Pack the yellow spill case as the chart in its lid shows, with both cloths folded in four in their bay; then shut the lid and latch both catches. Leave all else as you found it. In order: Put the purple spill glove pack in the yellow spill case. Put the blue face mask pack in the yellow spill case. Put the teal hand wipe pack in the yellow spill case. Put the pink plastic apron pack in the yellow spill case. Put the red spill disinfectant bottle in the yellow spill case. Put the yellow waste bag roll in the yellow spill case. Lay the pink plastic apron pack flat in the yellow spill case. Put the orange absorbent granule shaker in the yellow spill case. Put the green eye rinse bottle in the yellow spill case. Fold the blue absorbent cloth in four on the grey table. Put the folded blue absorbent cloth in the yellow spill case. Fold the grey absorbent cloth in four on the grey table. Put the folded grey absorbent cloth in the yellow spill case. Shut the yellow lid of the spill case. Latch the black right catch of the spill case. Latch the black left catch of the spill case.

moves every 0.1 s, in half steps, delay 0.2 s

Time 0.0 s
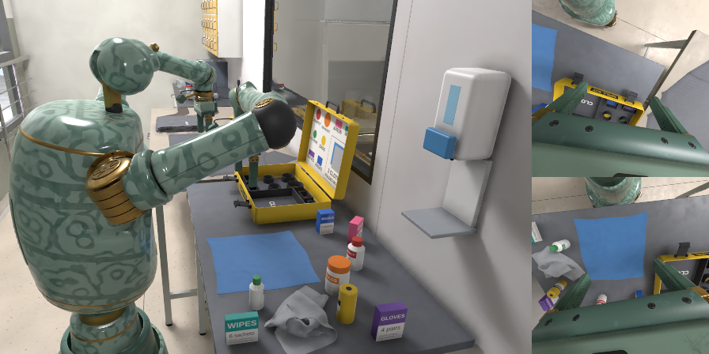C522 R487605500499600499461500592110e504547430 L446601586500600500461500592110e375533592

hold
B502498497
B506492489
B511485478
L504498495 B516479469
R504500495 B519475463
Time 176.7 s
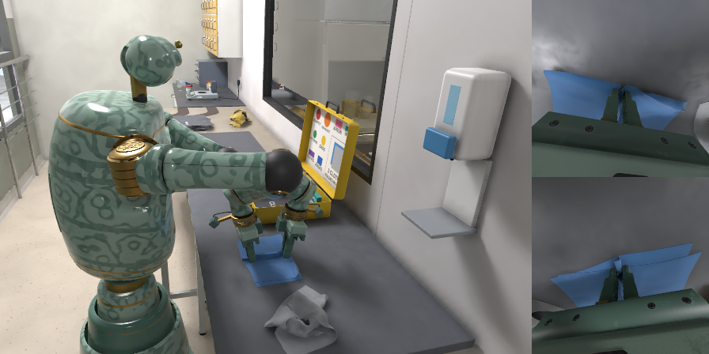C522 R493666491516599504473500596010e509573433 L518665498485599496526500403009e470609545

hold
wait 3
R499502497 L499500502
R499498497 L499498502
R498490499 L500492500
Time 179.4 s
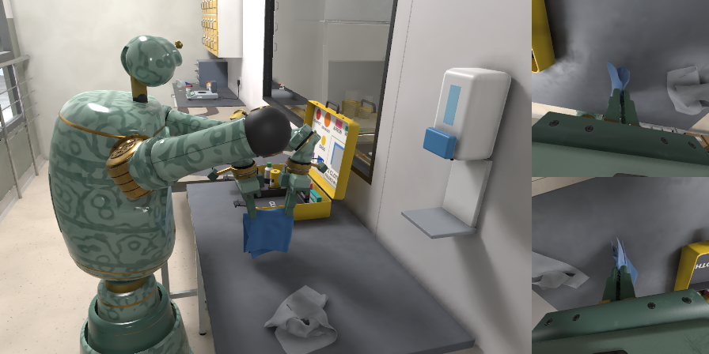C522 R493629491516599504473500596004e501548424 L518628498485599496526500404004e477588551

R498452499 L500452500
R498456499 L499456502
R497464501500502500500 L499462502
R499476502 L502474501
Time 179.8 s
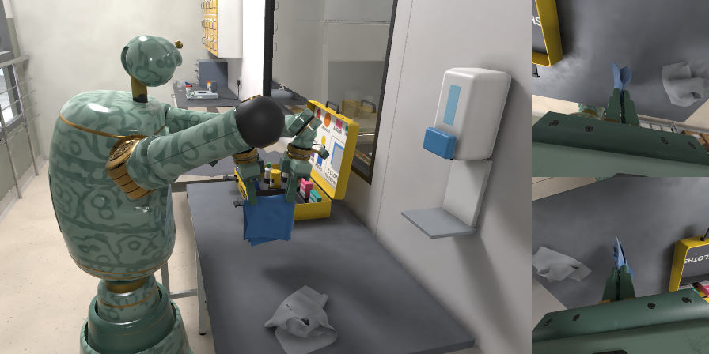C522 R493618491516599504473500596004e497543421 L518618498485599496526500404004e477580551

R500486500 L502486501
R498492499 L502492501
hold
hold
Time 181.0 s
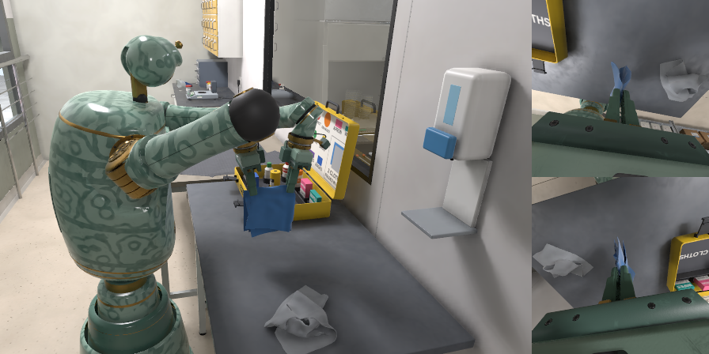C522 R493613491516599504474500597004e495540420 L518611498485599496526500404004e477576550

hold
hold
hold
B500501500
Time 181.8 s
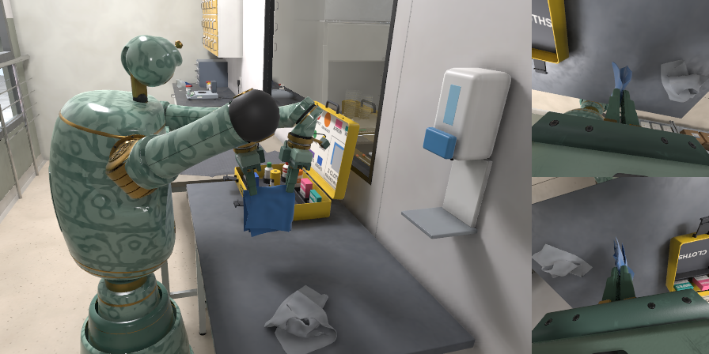C522 R493613493516599505474500597004e495540421 L518612500485599496526500404004e477576552

B504547501
B503541500
L500500496501500498500 B503528500
B501512500
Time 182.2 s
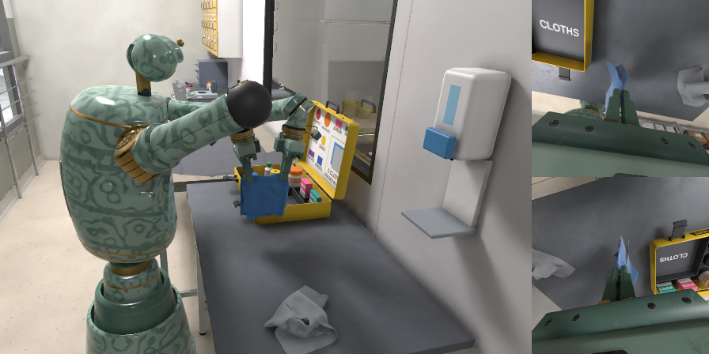C522 R489613514516599504474500597004e492540440 L514612521485599495527500404004e474576571

hold
L500500494
hold
hold
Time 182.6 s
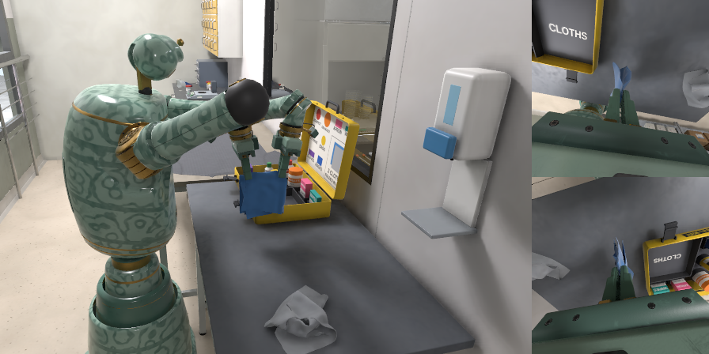C522 R488613518516599504474500597004e491540447 L513612525485599496526500404004e472576578

hold
hold
hold
hold
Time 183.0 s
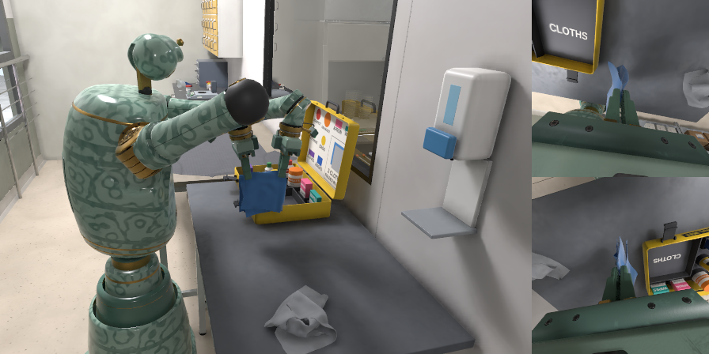C522 R488613519516599504474500597004e491540447 L513612526485599496526500404004e472576578

hold
L498498499
hold
hold
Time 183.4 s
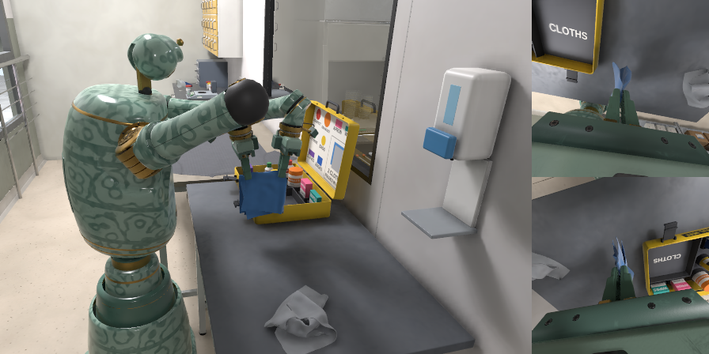C522 R488613519516599504474500597004e491540447 L513612525485599496526500404004e472576578

hold
R500498500
L500500500
hold
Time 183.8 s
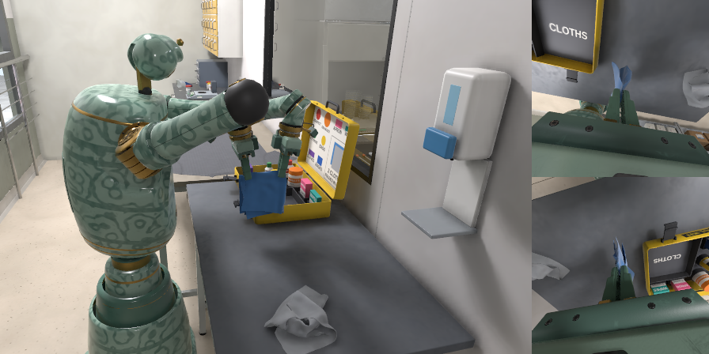C522 R488613519516599504474500597004e491540447 L513611525485599496526500404004e472576578

R499500502 L499500502
R500500504 L502500505
R504500510 L506500511
R509500519 L511500520e501490513
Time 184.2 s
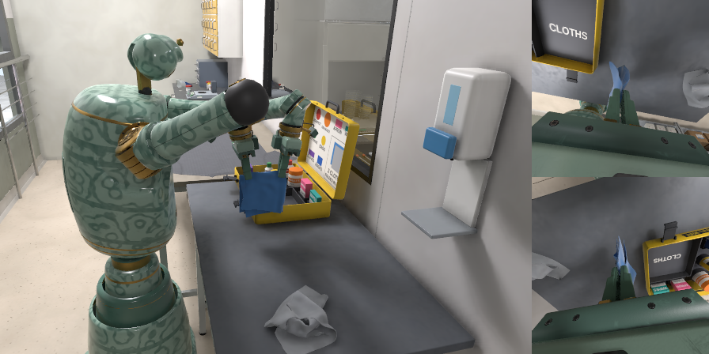C522 R488613519516599504474500597004e491540447 L513612526485599496526500404004e472576578

R514500530 L515500530e502488520
R517500537 L517498537
R520500541 L522500542
R521500543 L522502542
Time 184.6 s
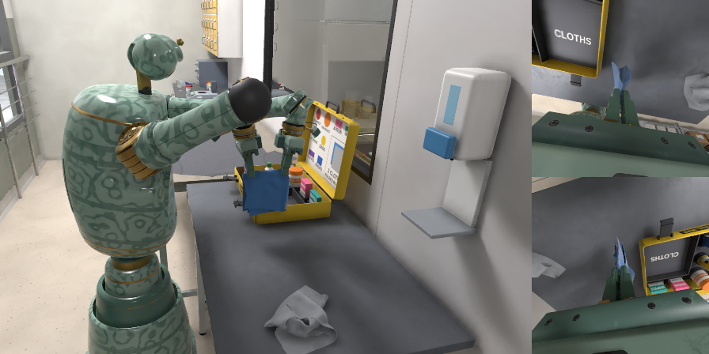C522 R491613524515599504474501597004e492540451 L516612531485599496527500404004e473575580

R521500543 L521502543
R521500543 L523500544
R521500543 L521500543
R521500543 L521500543
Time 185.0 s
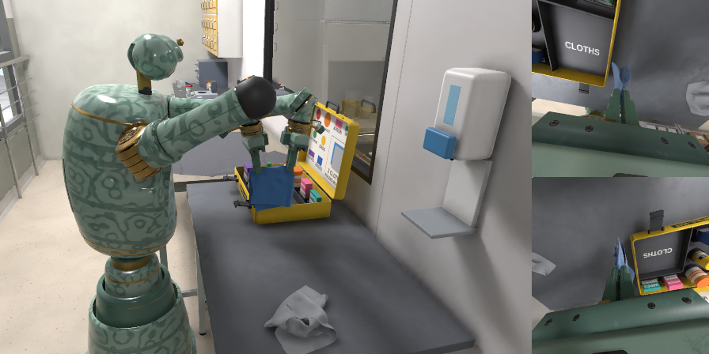C522 R495613532515599504474501597004e494541460 L520612539485599495527500404004e473575585

R521500543 L522500542
R522500542 L523500542
R520500541 L522502542502500501500
R519500538 L519502538
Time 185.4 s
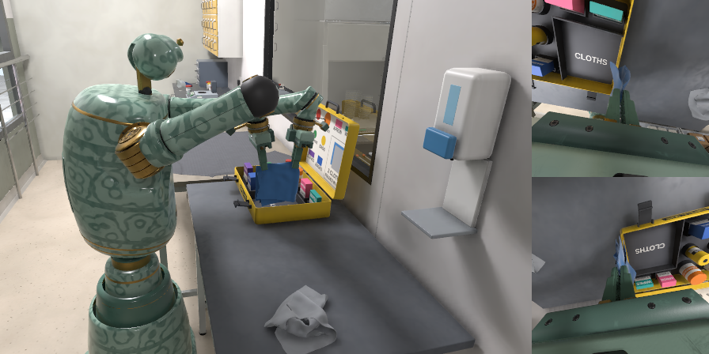C522 R501614543515599504474501597004e496541469 L526612549485599495526499404004e473575588

R515500530 L515500530
R509500521 L510498522
R504500512500498500500 L506498511
R502498505 L502500505
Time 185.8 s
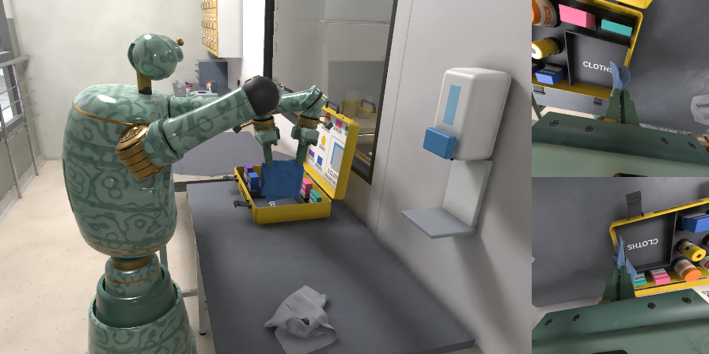C522 R505614550515599504474500597004e497543477 L530613557484599496527500404004e473574587

hold
hold
hold
hold
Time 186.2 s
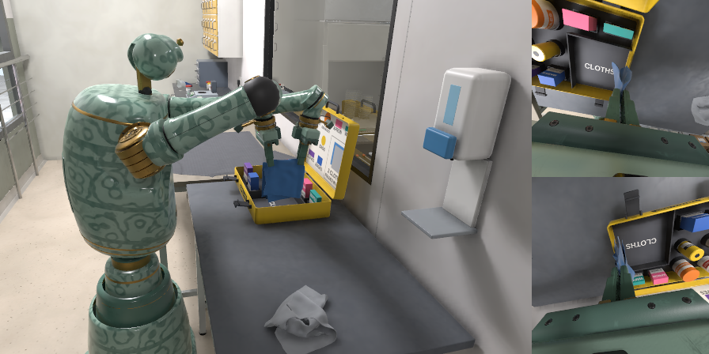C522 R505614551515599504473500596004e497543479 L530613558485599496527500404004e473574587

hold
hold
hold
hold
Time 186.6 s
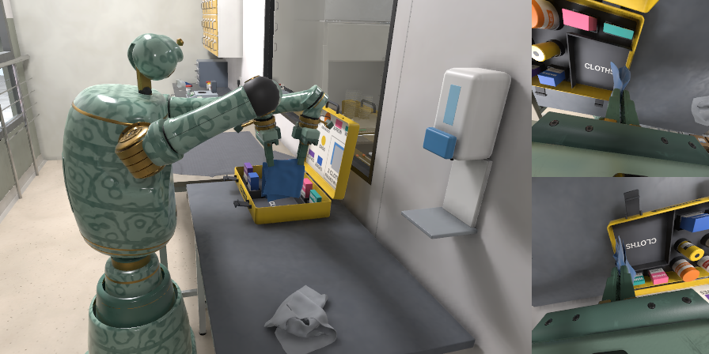C522 R505614551515599504473500596004e497543478 L530613558485599496527500404004e473574587

hold
hold
hold
hold
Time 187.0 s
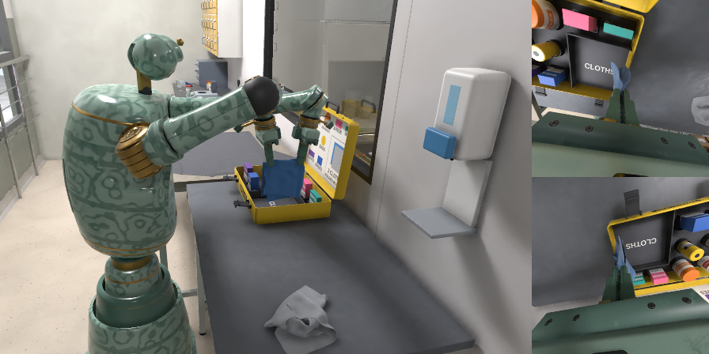C522 R505614551515599504473500596004e497543478 L530613558485599496527500404004e473574587

hold
hold
hold
R496500505 L498498506
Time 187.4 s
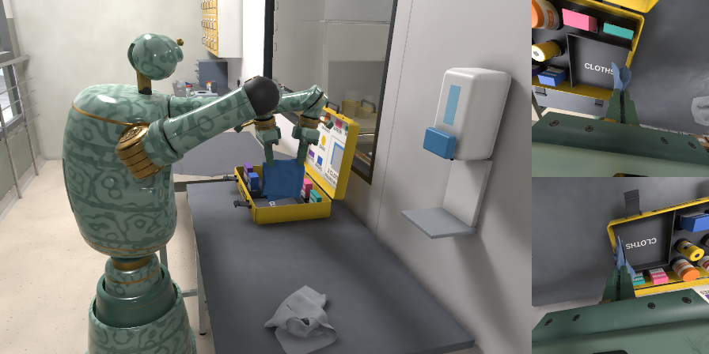C522 R505614551515599504473500596004e497543478 L530613558485599496527500404004e473574587

R495500511 L495500511
R493500523 L493502523
R491502533 L491502531
R487502540 L489502541
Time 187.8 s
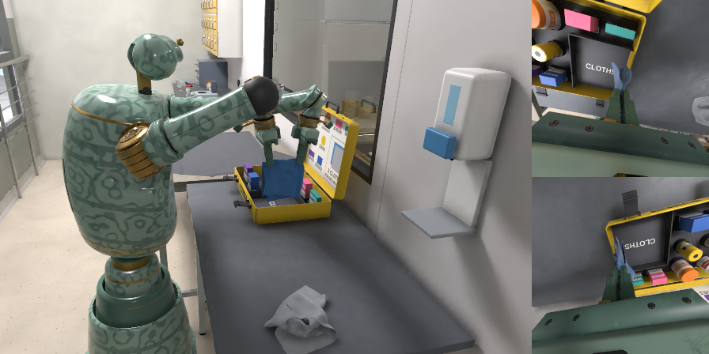C522 R505614553515599504473500596004e497543480 L530613560485599496527500404004e473574589

R486502544 L487502547
R487502547 L487504547
R486504548502500501500 L487504547
R484504548 L487502547
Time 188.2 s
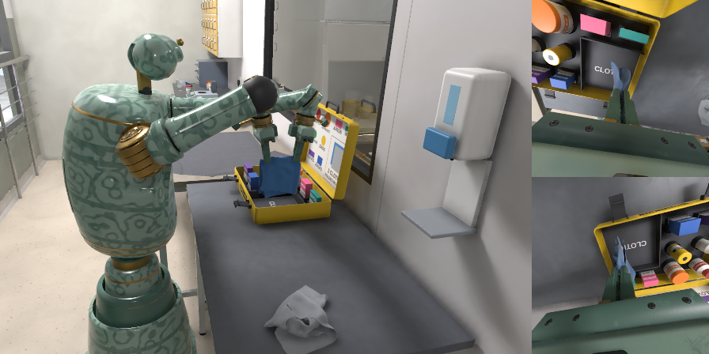C522 R502615562515599503473501596004e496544488 L527614569485599496527500404004e473577600

R484502548 L486502548
R487502547 L487504547e484494549
R488504545 L488506545e482496547
R489508537 L490508539
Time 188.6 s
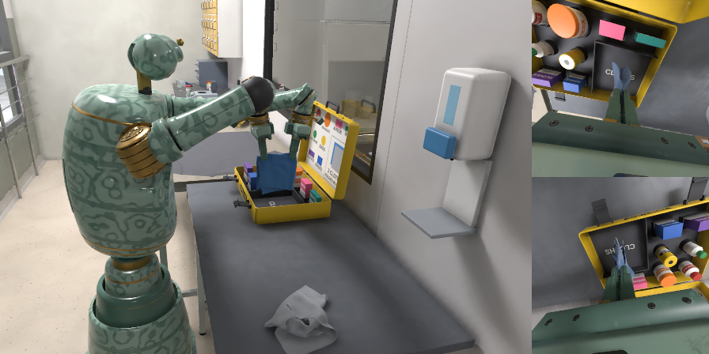C522 R500616571515599504473500596004e494546498 L525615578485599496527500404004e470579611

R492514529 L492514529
R494518524 L493516523
R493520521 L494520519
R492518518 L494520519
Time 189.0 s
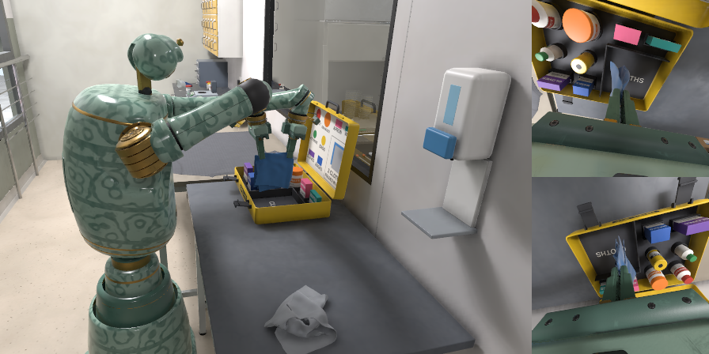C522 R497618580515599504473500596004e491548506 L522618587485599496526500404004e468579619

R492518518 L494520519
R493520517 L495520517
R494520515 L495520513
R496520509 L496520509
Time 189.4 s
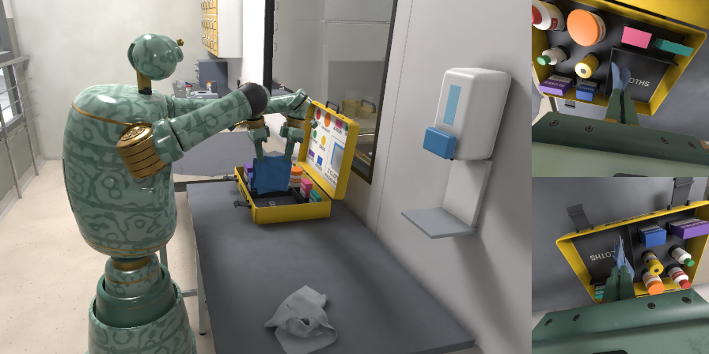C522 R496623585515599504473500596004e490552511 L521622591485599496527500404004e466583623

R498520506 L498520506
R500520500 L500520500
R499520497 L499522497
R500520494 L500520494
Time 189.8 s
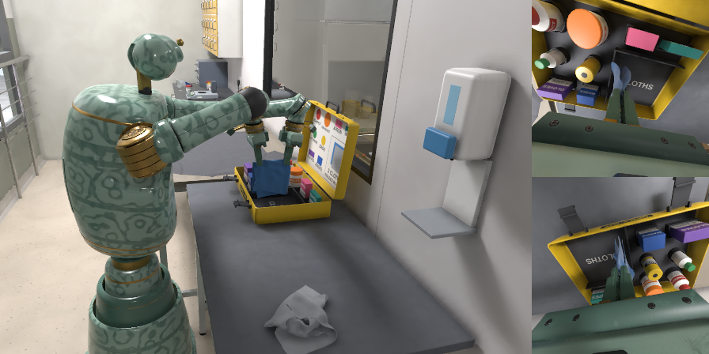C522 R496628587515599504473500596004e490555514 L521627593485599496527500404004e465586624

R502520490 L502518490
R502518486 L503516484
R503516482 L503516482
R504514480 L504516480499500497500
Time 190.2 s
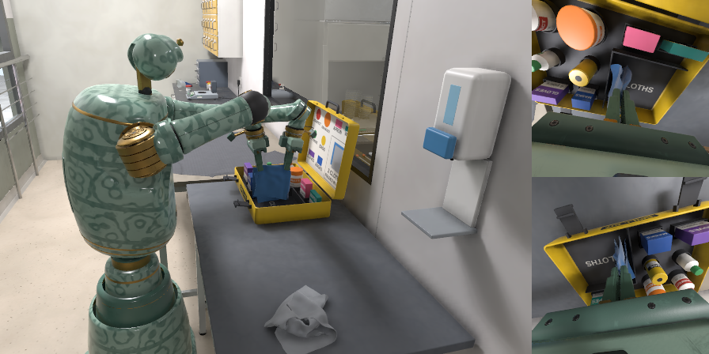C522 R496632585515599504473500596004e491557513 L521631591485599496527500404004e465590623

R505514478 L505516478
R503516477 L505516478
R504518476 L506516476
R506518476 L506516476
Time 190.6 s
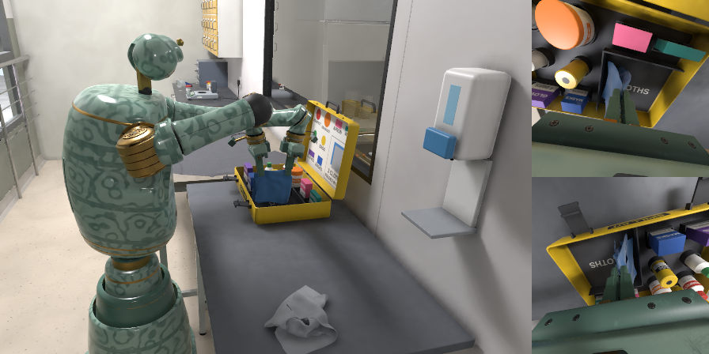C522 R497635581515599504473500596004e493558510 L522635587485599495527500404004e466592620

R506518476 L506518476
R506518476 L506520476
R504518476 L506518476
R504518476 L506518476
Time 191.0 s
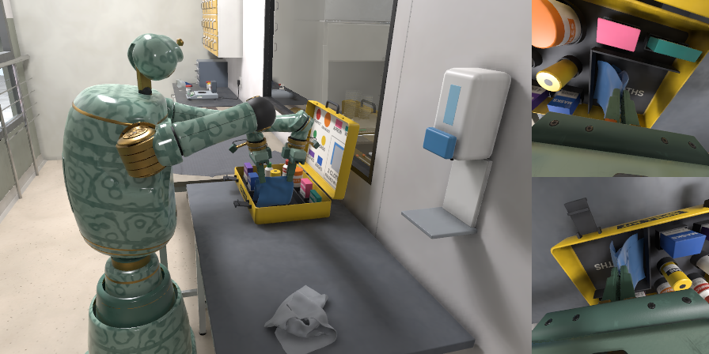C522 R499640576515599504473500596004e496560506 L524639582485599496527500404004e467595616

R506520476 L506520476
R506520476 L506520476
R504518476 L506518476
R505518478 L505516478
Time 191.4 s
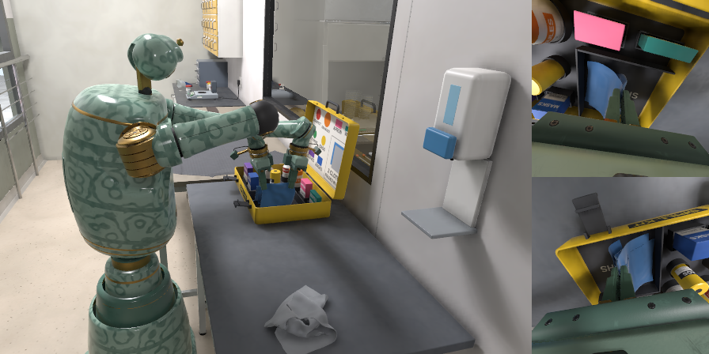C522 R500645570515599504473500596004e498562502 L525644577485599495527500404004e468597611

R505520478 L506518476
R505520478 L505520478
R505518478 L504518480
R504516480 L503518482
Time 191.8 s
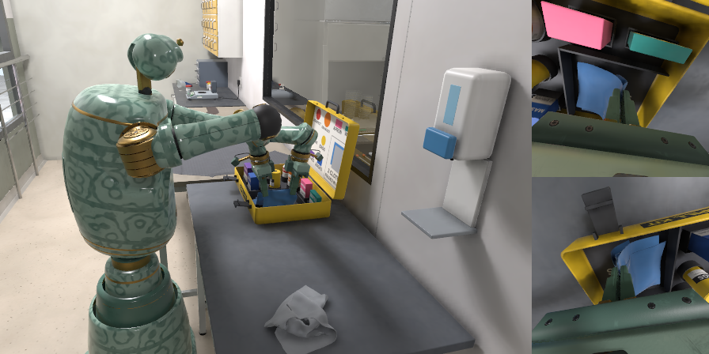C522 R501649566515599504473500596004e500563498 L527648572485599495527499404004e469598605

R503518482 L503518482
R503518482 L503518482
R503518482 L504516480
R503518482 L504518480
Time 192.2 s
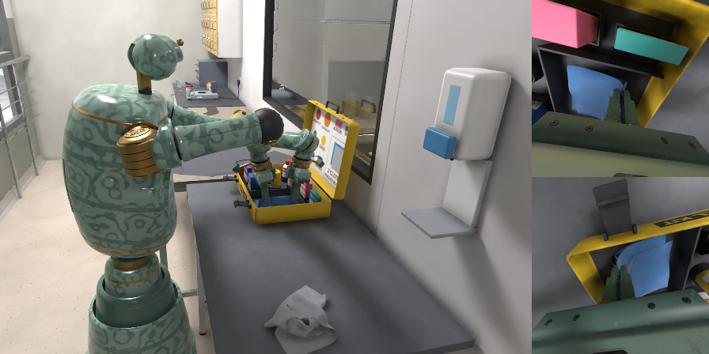C522 R502653562515599504473500596004e501565495 L528652568485599495527499404004e470600600

R504518480 L503518482
R504518480 L505518483
R503518482 L505516483
R503516484 L503514484
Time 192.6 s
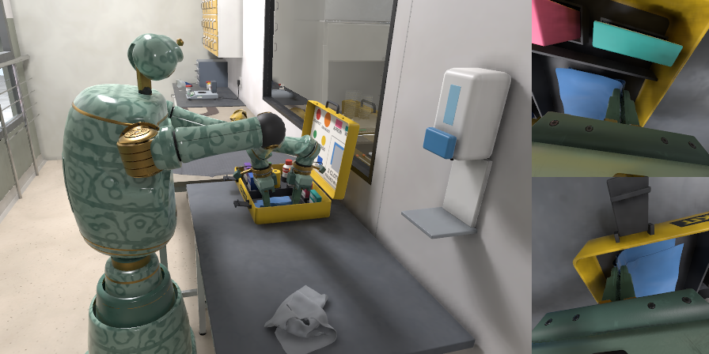C522 R504657558515599504473500596004e502567492 L529656564485599495527499404004e470600595

R502512486 L504514486
R502508490 L502510490
R500506494 L502504494
hold
